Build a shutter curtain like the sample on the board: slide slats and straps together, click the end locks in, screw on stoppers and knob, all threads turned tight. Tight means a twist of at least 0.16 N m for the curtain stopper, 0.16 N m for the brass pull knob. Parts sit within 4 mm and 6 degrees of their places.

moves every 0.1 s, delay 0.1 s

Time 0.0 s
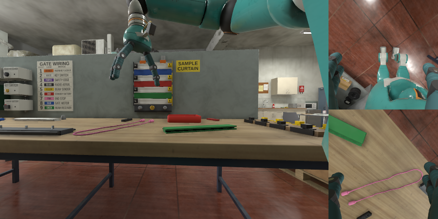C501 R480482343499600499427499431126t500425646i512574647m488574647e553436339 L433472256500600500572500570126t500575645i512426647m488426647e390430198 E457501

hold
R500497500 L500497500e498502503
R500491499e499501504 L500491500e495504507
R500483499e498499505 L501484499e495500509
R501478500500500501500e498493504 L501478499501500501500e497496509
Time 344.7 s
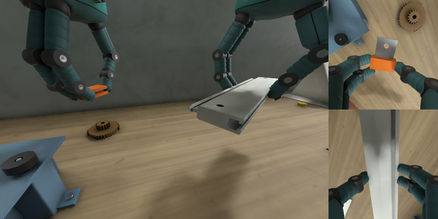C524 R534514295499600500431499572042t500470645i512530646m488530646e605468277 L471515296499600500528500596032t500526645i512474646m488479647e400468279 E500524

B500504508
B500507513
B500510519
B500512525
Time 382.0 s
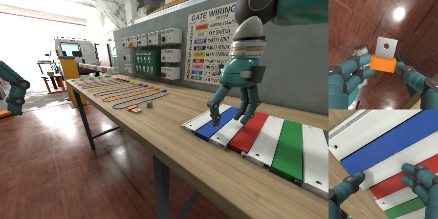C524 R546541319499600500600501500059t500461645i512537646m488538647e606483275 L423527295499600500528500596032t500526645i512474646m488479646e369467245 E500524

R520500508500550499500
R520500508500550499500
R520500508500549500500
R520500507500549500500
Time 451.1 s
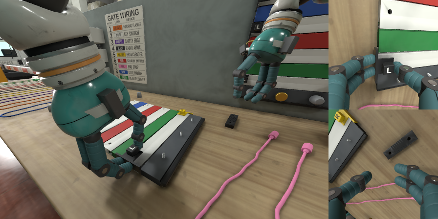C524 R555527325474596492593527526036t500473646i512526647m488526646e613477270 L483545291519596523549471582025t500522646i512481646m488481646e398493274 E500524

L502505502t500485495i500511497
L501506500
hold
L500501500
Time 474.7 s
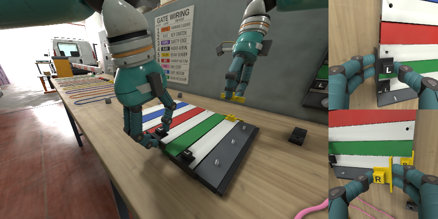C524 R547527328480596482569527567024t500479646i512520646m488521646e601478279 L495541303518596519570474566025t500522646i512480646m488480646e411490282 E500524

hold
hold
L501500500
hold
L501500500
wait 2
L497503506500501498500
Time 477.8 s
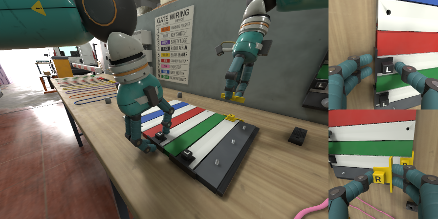C524 R547527328480596482569527567024t500479646i512520646m488521646e602478279 L495547307521596517570473566036t500527645i512475646m488474647e410493281 E500524

L501489500492499510500
L501489500491499512500
L498491497493500509500
L492493491497500504500
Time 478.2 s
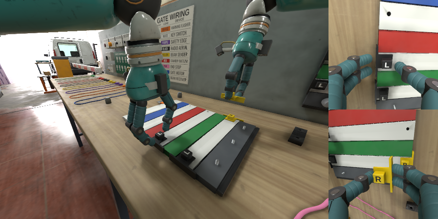C524 R547527328480596482569527567024t500479646i512520646m488521646e601478279 L494542306506600505572492569036t500527645i512474646m488474647e418487285 E500524

L489497489
L491501492
L496505496
L499508499
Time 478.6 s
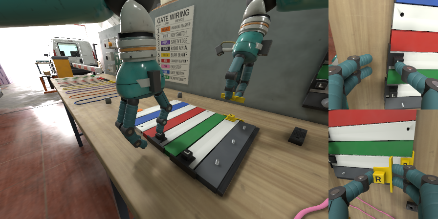C524 R547527328480596482569527567024t500479646i512520646m488521646e602478279 L491543303506600505572492569036t500527645i512474646m488474647e415487284 E500524

L500509500
L500512499t500501501
L499513499
L499513498
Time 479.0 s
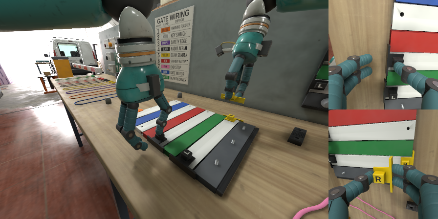C524 R547528328480596482569527567024t500479646i512520646m488521646e601479279 L491543304507599507572490569034t500525644i512474646m488474647e414488284 E500524

Lt500503502
Lt500503503
hold
L498513498t500504503
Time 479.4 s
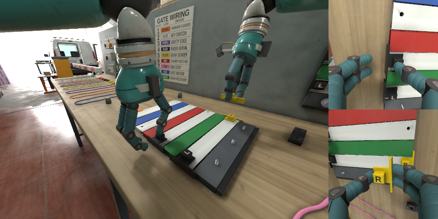C524 R547528328480596482569527567024t500479646i512520646m488521646e601479279 L491543304508599508572489568034t500525644i512474646m488474647e414488284 E500524

L499514498t500504503
L499515498t500505503
hold
Lt500506504
Lt500507504
hold
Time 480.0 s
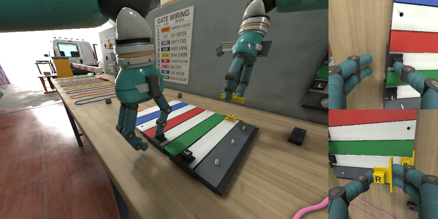C524 R547528328480596482569527567024t500479646i512520646m488521646e601479279 L491543304508599508572488568033t500525645i512474646m488474647e414488284 E500524

R499502505 L499510498t500508503
R498506512 L499501498t500508503
R496511521 L500491500497501503500t500508503i500499500m500499500
R493516529500500499500 L501481504498502501500
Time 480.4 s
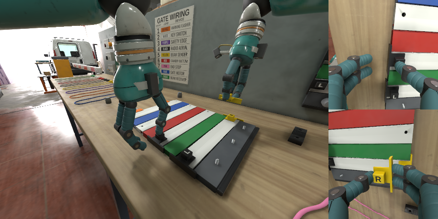C524 R546530333480596482569527567024t500479646i512520646m488521646e597479281 L491541303506600506572491568040t500531648i512474646m488474647e414487284 E500524

R492519532 L501476513501507499500t500499499
R491520531 L500480525504516495500t500495497
R493519524500500500500 L501483535505522492500
R496515514 L501484541505524491500
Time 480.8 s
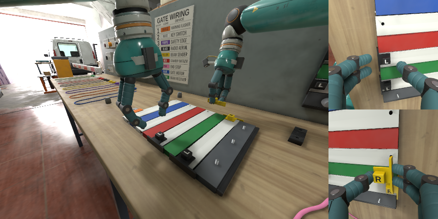C524 R543538346480596482569527567024t500479646i512520646m488521646e581481288 L491532313514599509584483551038t500529646i512474646m488473647e413482284 E500524

R499511506 L501485537504522492500
R501506502500500499500 L501489527503517494500
L501494515502510496500
L500499506
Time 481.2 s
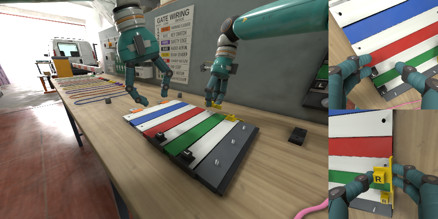C524 R543541348481596481570527567024t500479646i512520646m488521646e577482288 L491527325525596508592473528037t500528646i512474646m488473647e413481284 E500524

hold
R500501499
hold
hold
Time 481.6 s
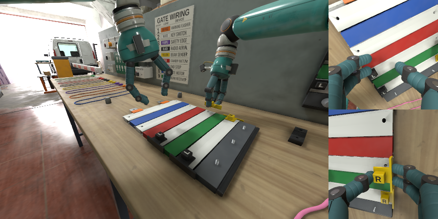C524 R543541348481596482570526567024t500479646i512520646m488521646e578482288 L491527326526596508592473527037t500528646i512474646m488473647e413481284 E500524

hold
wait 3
R500506504499502500500 L500501500
R499510506498504499500
R498510504
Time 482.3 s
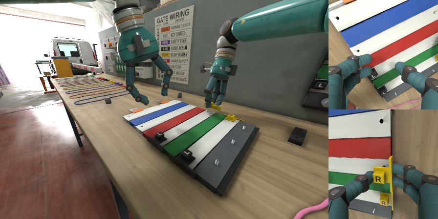C524 R543543349481596480572527564024t500479646i512520646m488521646e574483289 L491527326526596508592473527037t500528646i512474646m488473647e413481284 E500524

R498508501
R499507499
R499505498
R499505499
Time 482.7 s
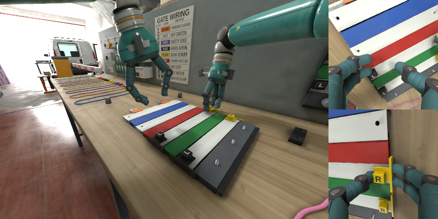C524 R542546349481596481572527564024t500479646i512520646m488521646e573484289 L491527326526596508592473527037t500528646i512474646m488473647e413481284 E500524

R500505500
hold
R500501500
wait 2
Rt500507497i500494498m500495498
Rt500499500i500499500m500499500
Rt500498500i500501500m500501500
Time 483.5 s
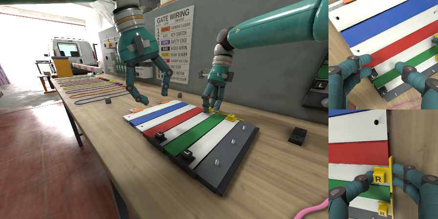C524 R542547349481596481572527564026t500478646i512521646m488522646e573485289 L491527326526596508592473527037t500528646i512474646m488473647e413481284 E500524

Rt500498500i500503500m500503500
Rt500497500i500504500m500504500
Rt500497500i500504500m500504500
Rt500497500i500502500m500501500
Ri500501500m500501500
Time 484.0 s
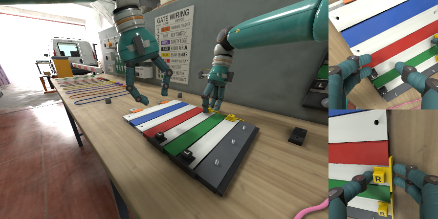C524 R542547349481596481572527564034t500474646i512525647m488526646e573485289 L491527326526596508592473527037t500528646i512474646m488473647e413481284 E500524

R500497500502500498500
R500492500507499494500
R501489500510499491500
R502489501510499491500i500501500
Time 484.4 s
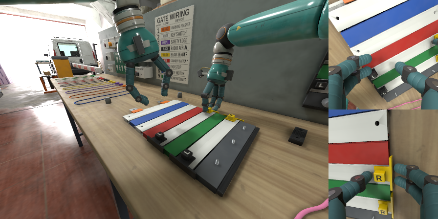C524 R542545349487598487573518566035t500473646i512525647m488526646e579483288 L491527326526596508592473527037t500528646i512474646m488473647e413481284 E500524

R505491505507499494500
R511494510
R512498511
R507504506
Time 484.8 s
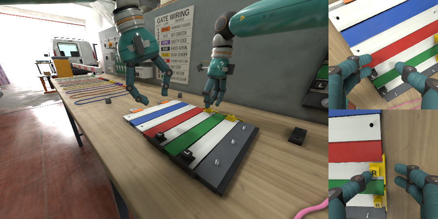C524 R546541352494600495573507568036t500473646i512526647m488526646e580480288 L491527326526596508592473527037t500528646i512474646m488473647e413481284 E500524

R502509502
R500511500
R500514500
R501518501
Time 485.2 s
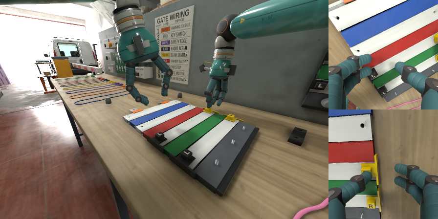C524 R546543353493600495573508568035t500474645i512526647m488526646e579481288 L491527326526596508592473527037t500528646i512474646m488473647e413482284 E500524

R501519501
Rt500499501
Rt500498502
hold
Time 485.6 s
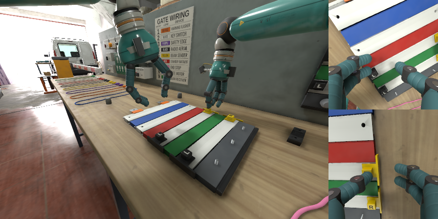C524 R546543353492599494573510568035t500474643i512526647m488526646e578482289 L491528326526596508592473527037t500528646i512474646m488473647e413482285 E500524

Rt500497503
R501512501t500497504 L506498502
R501504501 L517499502
R501495501 L523499502
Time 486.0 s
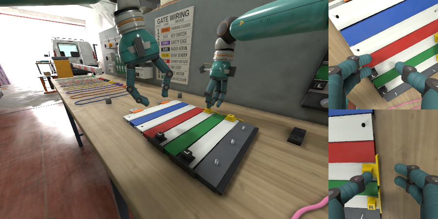C524 R547543353492599494573510568034t500474645i512526647m488526646e579481289 L493528325526596508592473527037t500528646i512474646m488473647e416482286 E500524

R501486500t500496503 L523498501
R501481495501502499500t500497501 L516498500
R502485486500505500500t500500499
R505494476498509502500t500502498
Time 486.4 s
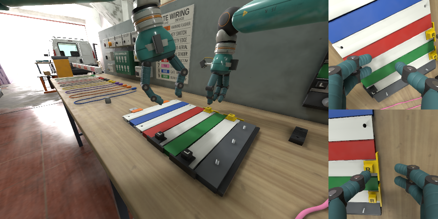C524 R547537350494600495575508565038t500471647i512526647m488526646e584478287 L502527326526596508592473527037t500528646i512474646m488473647e421481287 E500524

R507498466496513504500 L500502500
R509499459496515506500
R510498455496517507500
R509498455496517507500
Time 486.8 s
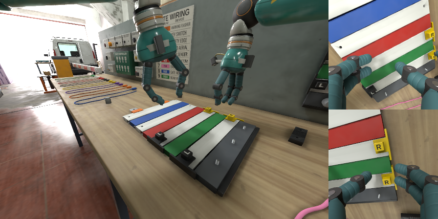C524 R550536335486599492585516550036t500473646i512526647m488526646e603480278 L502527326526596508592473527037t500528646i512474646m488473647e421481287 E500524

R507499458496515506500
R506500466497512505500 L500501500
R505500477498508504500
R503500486498505503500
